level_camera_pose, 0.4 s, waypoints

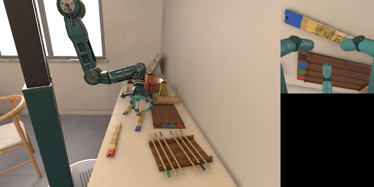R 8 399 759, 10 99 -1, 24 -1 97, 52, tips 0 -34 140, 29 17 139, -30 17 139. Base. Camera 460, 0 35 94, 100 -1 0
R502600440510599499524499597052t500500500i500500500m500500500 B500500500

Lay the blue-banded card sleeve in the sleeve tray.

R502601445500600500475500597052t500500501i499500500
